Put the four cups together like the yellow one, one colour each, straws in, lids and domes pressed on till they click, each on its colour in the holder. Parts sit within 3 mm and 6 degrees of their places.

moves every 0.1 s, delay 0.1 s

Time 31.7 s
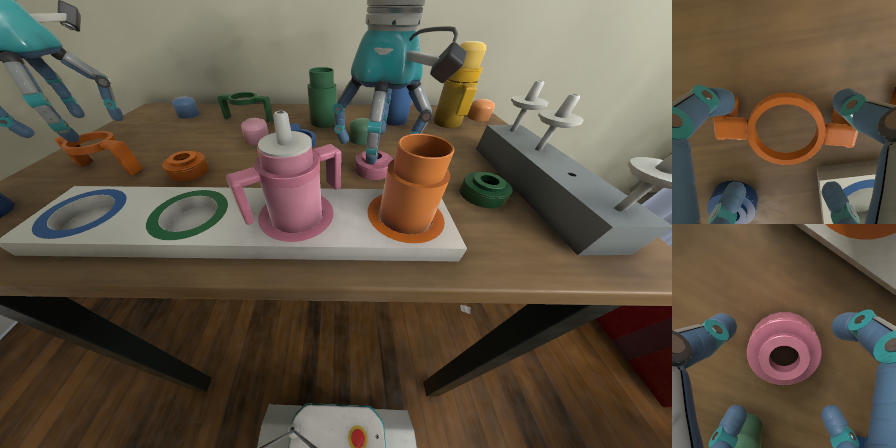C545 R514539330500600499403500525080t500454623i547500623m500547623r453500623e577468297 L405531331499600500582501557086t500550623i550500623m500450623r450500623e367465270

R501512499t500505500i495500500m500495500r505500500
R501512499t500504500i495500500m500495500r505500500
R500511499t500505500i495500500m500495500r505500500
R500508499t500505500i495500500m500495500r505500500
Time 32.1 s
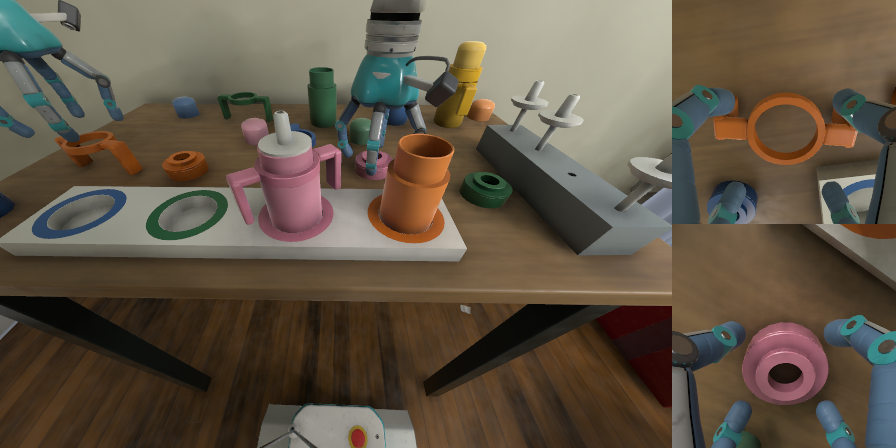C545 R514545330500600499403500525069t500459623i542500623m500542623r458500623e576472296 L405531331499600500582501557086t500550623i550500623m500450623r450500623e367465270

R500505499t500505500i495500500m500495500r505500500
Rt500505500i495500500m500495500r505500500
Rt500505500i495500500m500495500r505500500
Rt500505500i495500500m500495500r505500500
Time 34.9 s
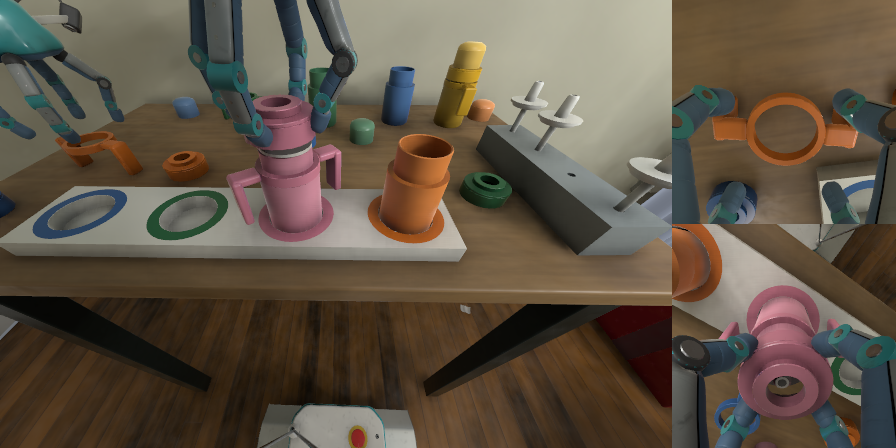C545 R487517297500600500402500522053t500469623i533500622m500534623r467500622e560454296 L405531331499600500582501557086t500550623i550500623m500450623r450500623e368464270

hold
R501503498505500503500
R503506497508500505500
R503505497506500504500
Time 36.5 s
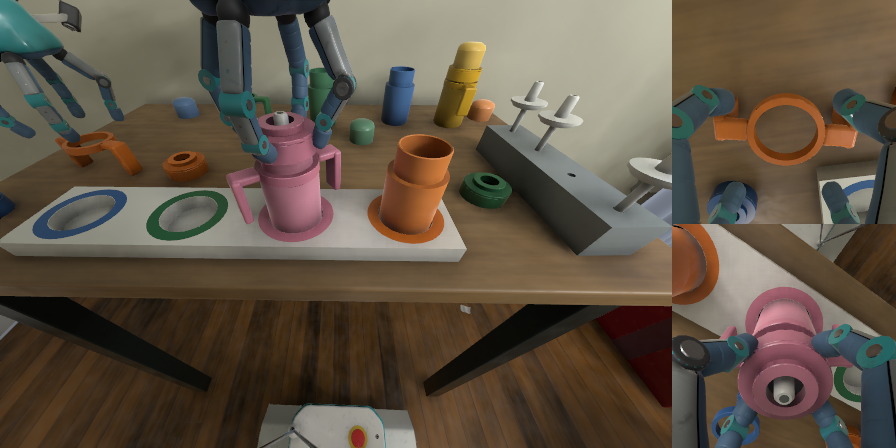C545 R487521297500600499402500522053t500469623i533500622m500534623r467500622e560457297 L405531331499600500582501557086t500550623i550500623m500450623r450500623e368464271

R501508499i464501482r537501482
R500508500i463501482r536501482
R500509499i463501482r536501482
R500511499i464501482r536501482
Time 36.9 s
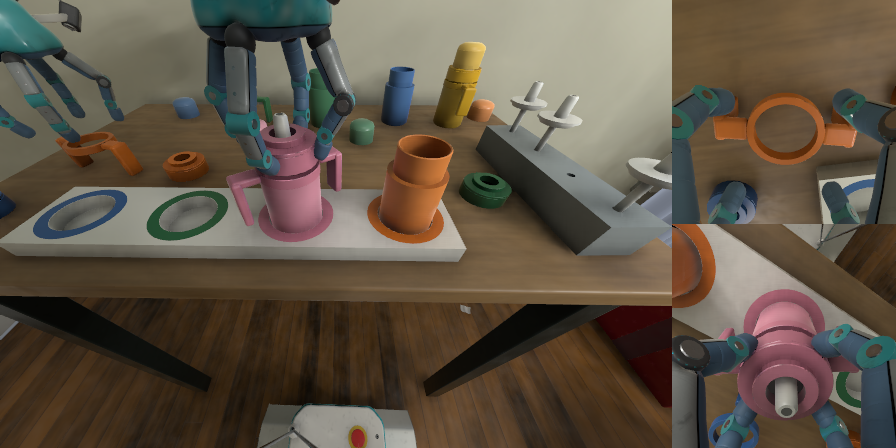C545 R487524297500600500402500522052t500468623i533500622m500534622r467500622e560459297 L405531331499600500582501557086t500550623i550500623m500450623r450500623e368465271

R500511500
R500510500
R500505500
R500500500
R500497500
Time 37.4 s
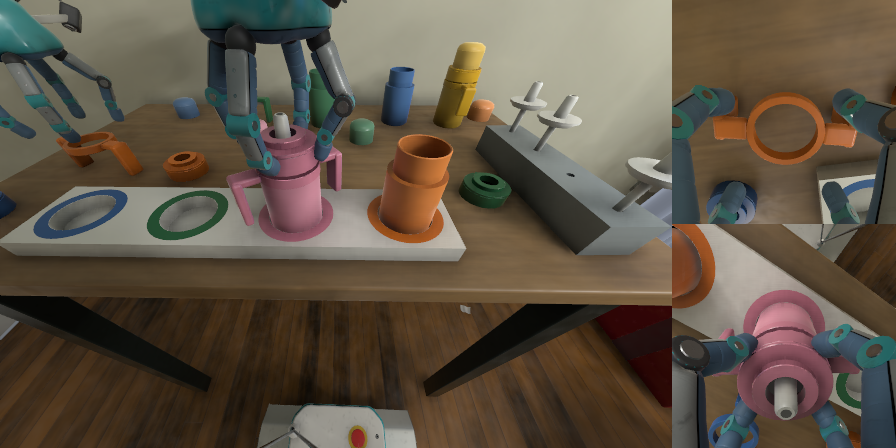C545 R488523297500600499402500521052t500468623i533500622m500534622r467500622e560458297 L405531331499600500582501557086t500550623i550500623m500450623r450500623e368465271

R500494499
R500494499
R500496499
hold
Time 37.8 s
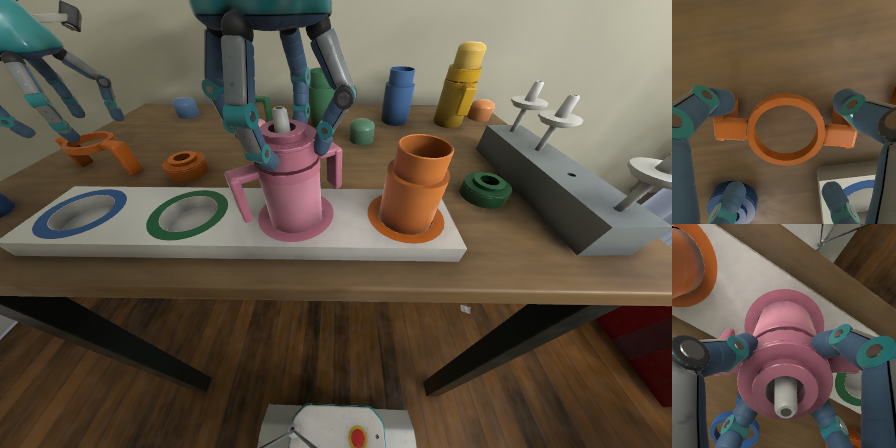C545 R488522297500600499402500521052t500468623i533500622m500534622r467500622e560458297 L405531331499600500582501557086t500550623i550500623m500450623r450500623e368464271

hold
R500494499
R500489499
R500487499
R500488499e500491499
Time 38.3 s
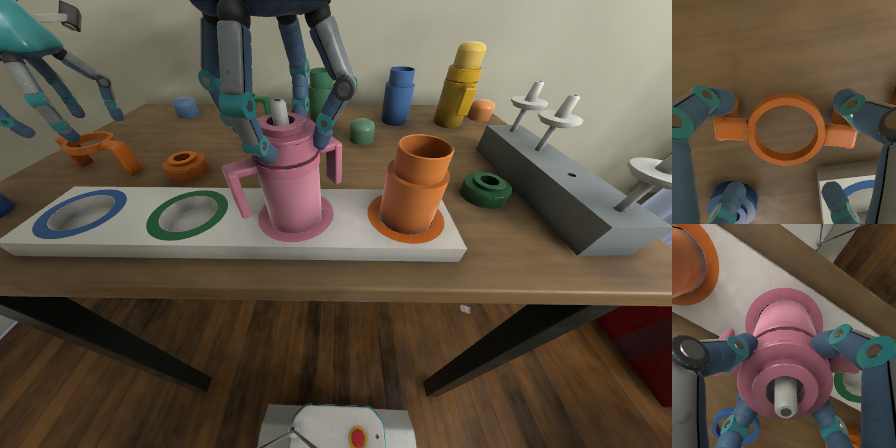C545 R488520297500600499402500521052t500468623i533500622m500534622r467500622e560456297 L405531331499600500582501557086t500550623i550500623m500450623r450500623e368464271

R500492499
hold
hold
R500502499
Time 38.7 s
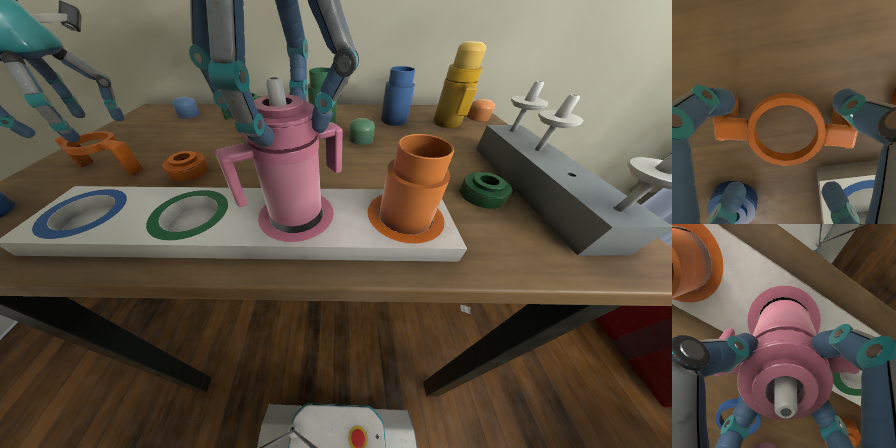C545 R488517297500600499402500521052t500468623i533500622m500534622r467500622e560454296 L405531331499600500582501557086t500550623i550500623m500450623r450500623e368464271

R500506499
R500508499
R500508500
R500507500
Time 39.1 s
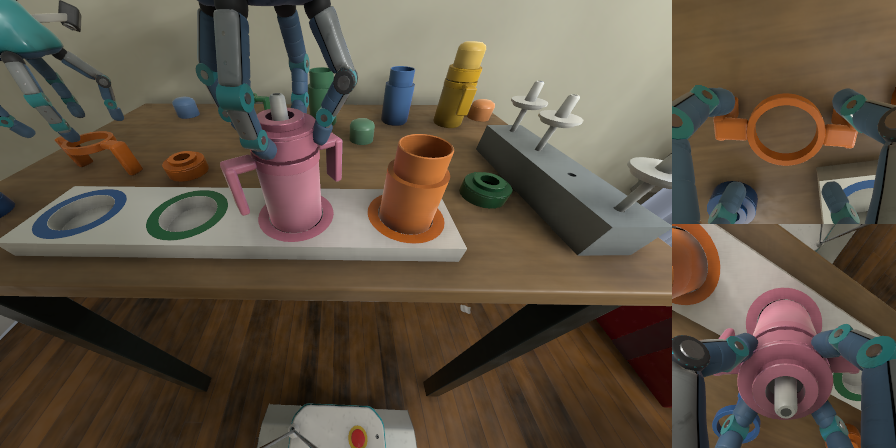C545 R488521297500600499402500522052t500468623i533500622m500534622r467500622e560456297 L405531331499600500582501557086t500550623i550500623m500450623r450500623e368464271

R500505499
R500504499
R500502499
R500500499
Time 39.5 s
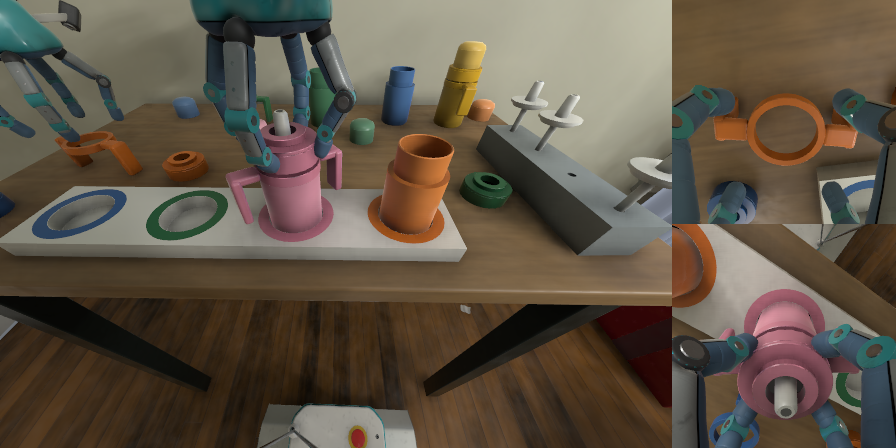C545 R488523297500600499402500521052t500468623i533500622m500534622r467500622e560458297 L405531331499600500582501557086t500550623i550500623m500450623r450500623e368464271

hold
R500499499
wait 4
R500500499
hold
hold
Rt500514495i480500493m500479493r520500493 L501501499t500494500i495500500m500505500r505500500
Rt500499500i499500500m500499500r501500500 L501504499
Rt500499500i501500500m500501500r499500500 L501507499i495500500m500505500r505500500
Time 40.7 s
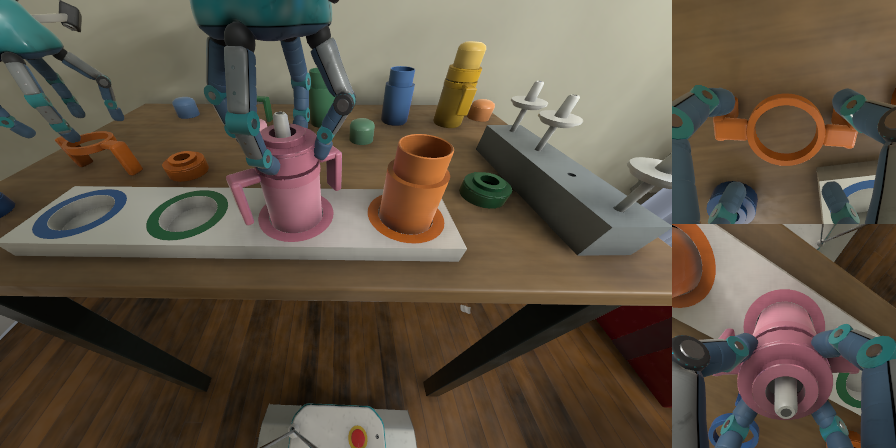C545 R488523297500600500402500521053t500468623i533500622m500534622r467500622e560458297 L405532331499600500582501557082t500547623i548500623m500452623r452500623e368465271

Rt500498500i502500500m500502500r498500500 L501509499t500495500i495500500m500505500r505500500
R500499499t500497500i503500500m500503500r497500500 L500509499t500495500i495500500m500505500r505500500
R500497499t500491500i508500500m500507500r493500500 L499508499i495500500m500505500r505500500
R500491499t500488500i511500500m500511500r489500500 L500506499t500495500i495500500m500505500r505500500
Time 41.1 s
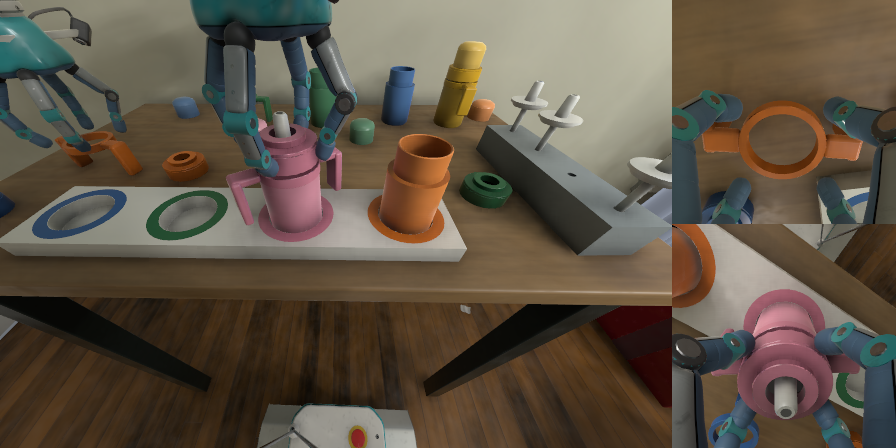C545 R488523297500600499402500521060t500465623i536500622m500538623r464500623e560458297 L405536331499600500582501557070t500541623i543500623m500457623r458500623e368467271

R500484499t500491500i508500500m500507500r492500500 L500503499t500495500i495500500m500505500r505500500
R500480499 L500501499t500495500i495500500m500505500r505500500
R500480499 Lt500495500i495500500m500505500r505500500
R500488499i501500501 Lt500495500i495500500m500505500r505500500
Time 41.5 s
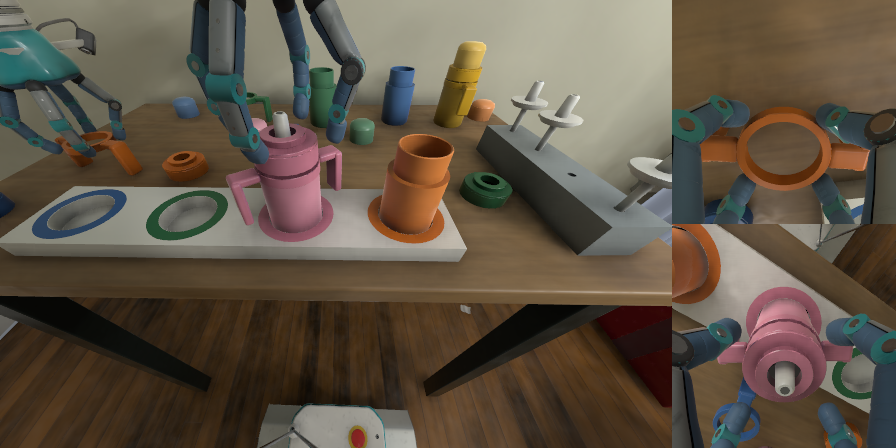C545 R487517297500600500402500521078t500454623i545500622m500545623r455500623e560454296 L405538331499600500582501557060t500536623i538500623m500462623r463500623e368468271

R500495499 Lt500501500i495500500m500499500r502500500
Lt500495499i493500499m500508499r507500499
Lt500490497i486500496m500516496r515500496
R501498499 L500497499t500484495i480500493m500523493r522500493
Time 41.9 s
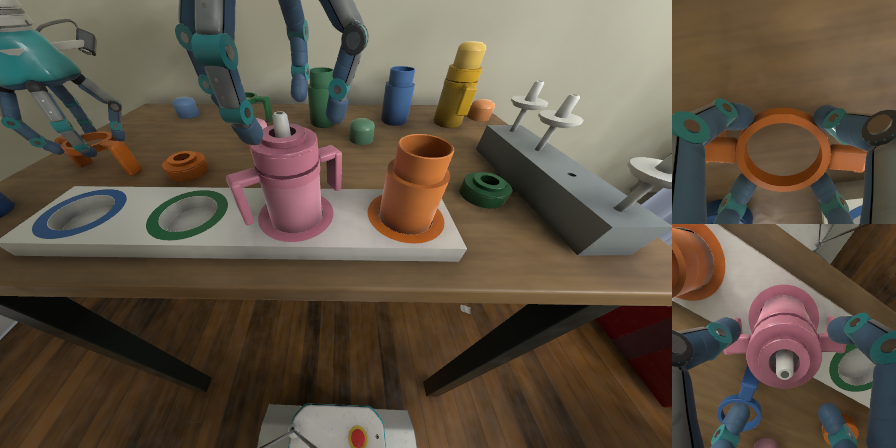C545 R488515297500600499402500522078t500454623i546500623m500545623r455500623e560454296 L405538331499600500582501557056t500534623i535500623m500464623r465500623e368468271

R507492499 L501491499i480500493m500521493
R515486498 L503483499
R529485497e529487499 L512475496500498500500t500486496
R542486497e542489498 L523469492500496500500i481500494
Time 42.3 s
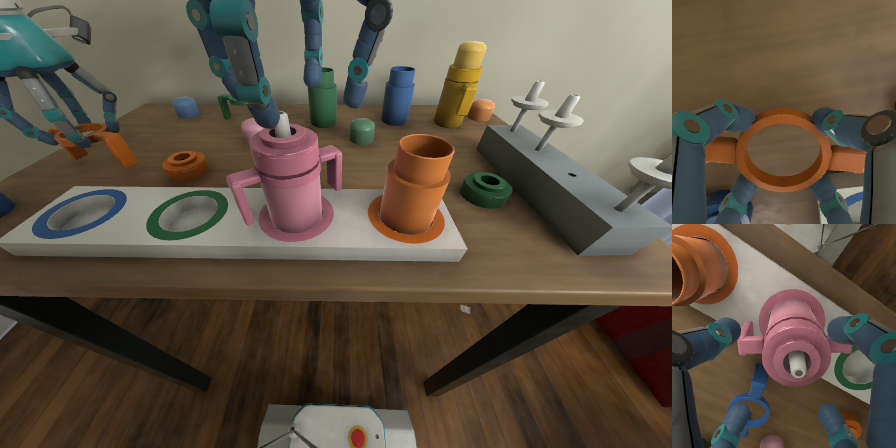C545 R495510297500600500402500522078t500454623i546500623m500545623r455500623e567450296 L408531330499600500581501558056t500534623i534500623m500465623r465500623e368465271

R549489497e548495496 L533468489500493500500
R551493497e550495492 L540469488500491500500
R551496497e550499489 L543473486500491500500
R551496497e549499485 L545475486500491500500
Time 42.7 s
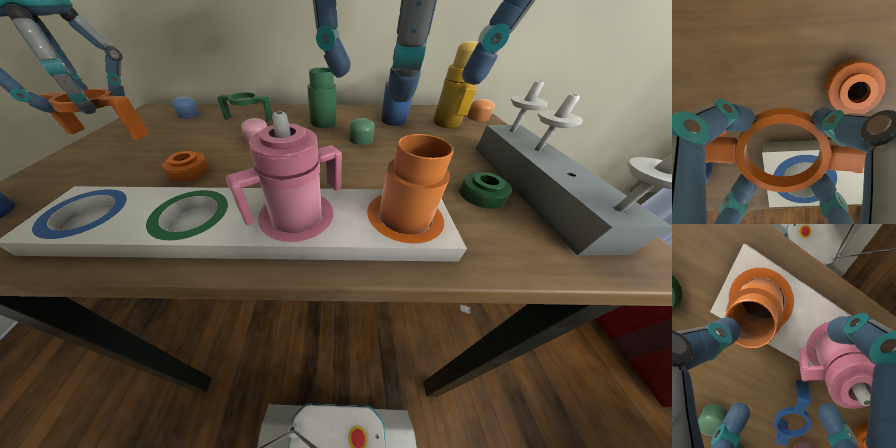C545 R517508296500600500402500522078t500454623i546500623m500545623r455500623e590448293 L424519325499600500574501568056t500534623i534500623m500465623r465500623e372461276

R551497497 L546477485500490500500
R551499497 L546479485500490500500
R551499497 L547480485500490499500
R551499496 L548481485500491499500
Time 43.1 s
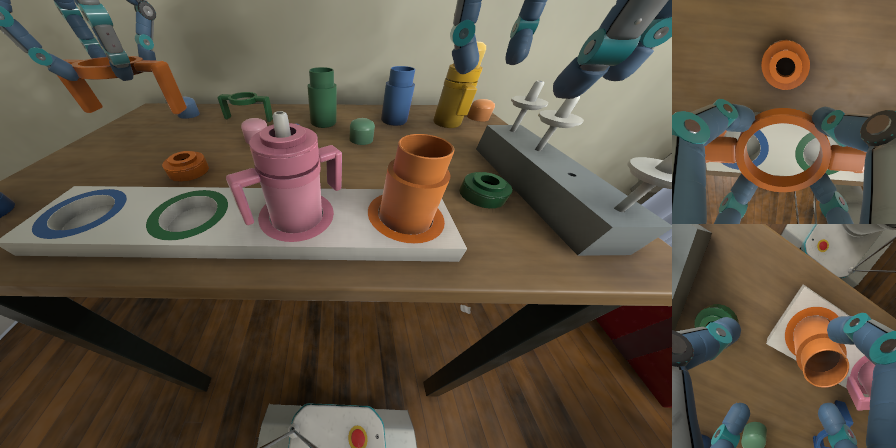C545 R542507295500600500402500522078t500454623i546500623m500545623r455500623e611448283 L447509319500600500561500579056t500534623i534500623m500465623r465500623e381458284

R552500496 L548482485500491500500
R552502497 L548484485500490500500
R551502497e536498459 L548486485500490500500
R550502497e530495458 L549487485500490499500
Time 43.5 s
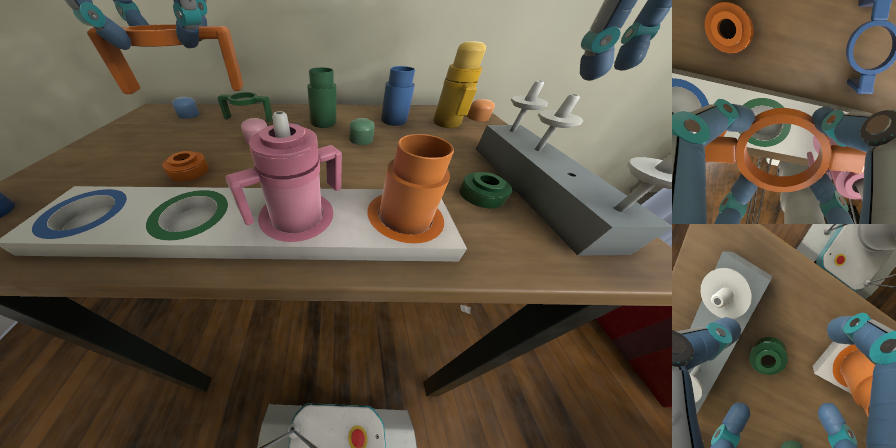C545 R562508294500600499402500522078t500454623i546500623m500545623r455500623e629448266 L466503313499600500551500586056t500534623i534500623m500465623r465500623e397455293

R549504497501500500500 L549489484500490499500
R546506497 L549490484500490500500e545491513
R535506498 L550493484500491500500e546490510
R523506499 L550496484500491499500
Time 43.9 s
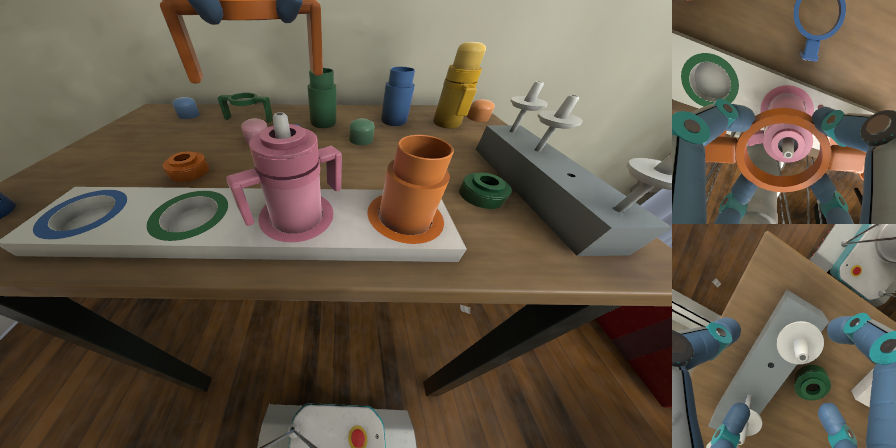C545 R582511293500600500402499521078t500454623i546500623m500545623r455500623e639447249 L488500307499600500538500593056t500534623i534500623m500465623r465500623e416451300

R511503499 L549500485500490499500
R503500499 L548503485500490500500
L547511485500491500500
L542518487500491500500
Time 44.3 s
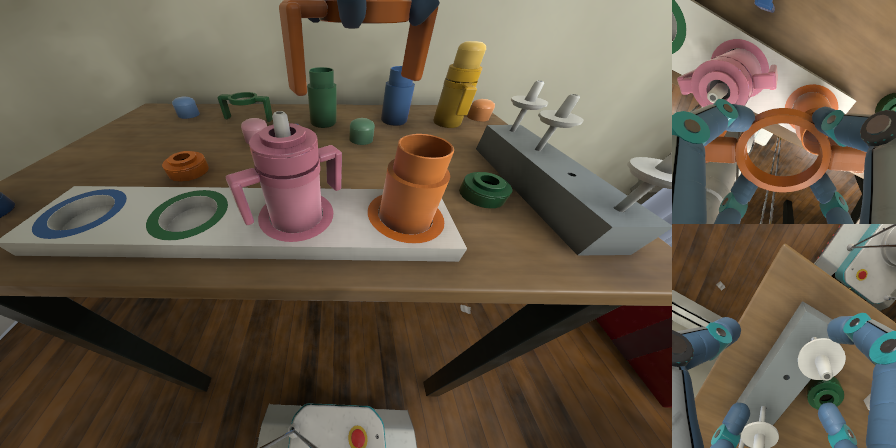C545 R585512293500600500402500521078t500454623i546500623m500545623r455500623e640447247 L509502300499600500524501597056t500534623i534500623m500465623r465500623e437451300

L532527490500490500500
L521532493501491499500
L510529496501493499500
L503522499500496500500
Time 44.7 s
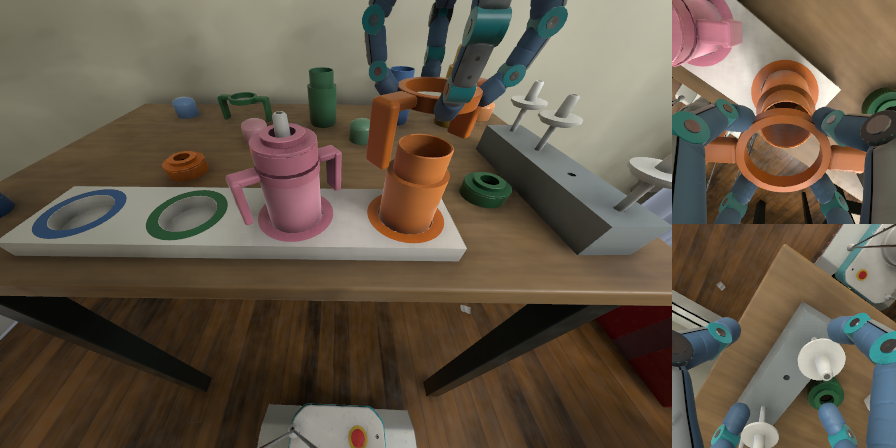C545 R585512293500600500402500521078t500454623i546500623m500545623r455500623e640447247 L520515297500600500511500599056t500534623i534500623m500465623r465500623e448457300

L500512499500498500500
hold
hold
hold
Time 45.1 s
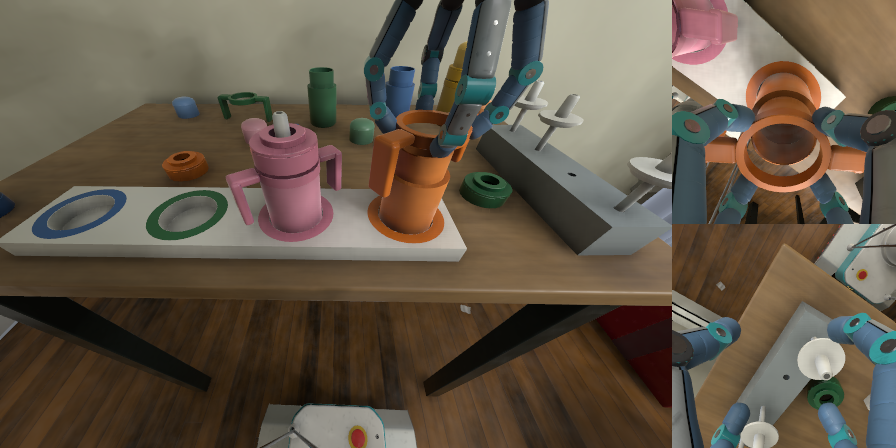C545 R585512293500600500402500521078t500454623i546500623m500545623r455500623e640447247 L520518297500600500509500600056t500534623i534500623m500465623r465500623e448459300

L499501501496501496500
L498504503492501493500
L498505502493501495500
L500504500497500498500
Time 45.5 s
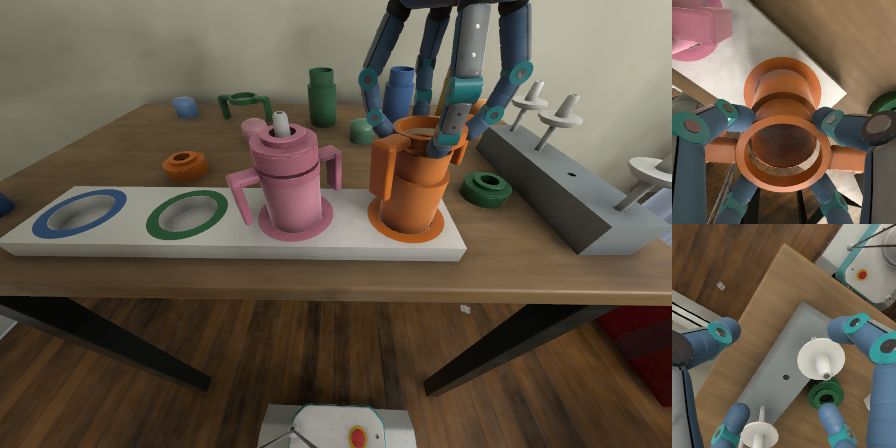C545 R585512293500600500402500521078t500454623i546500623m500545623r455500623e640447246 L519520298506599492510508599056t500534623i534500623m500465623r465500623e444463300

L502502498
L501500497
L501499498
L501500498502500501500
